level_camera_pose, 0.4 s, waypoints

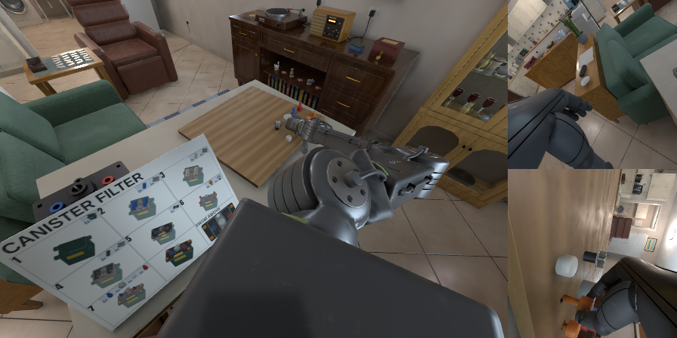R 184 528 651, 40 60 69, -85 -2 52, 8, tips 15 24 104, 13 52 105, 6 38 53, -8 35 47, -18 35 43. L -523 161 -83, 0 100 0, 89 0 -45, 81, tips 13 10 103, 18 -89 104, 3 -90 105, -11 -90 102, -24 -88 86. Base. Head -63 52. Camera 1405, 0 78 62, 100 0 0
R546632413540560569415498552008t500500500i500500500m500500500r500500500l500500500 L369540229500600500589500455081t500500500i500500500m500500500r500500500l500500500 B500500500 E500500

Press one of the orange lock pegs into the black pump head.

R546632412541556572415496552000t503527490i505476489r500499501 E501500
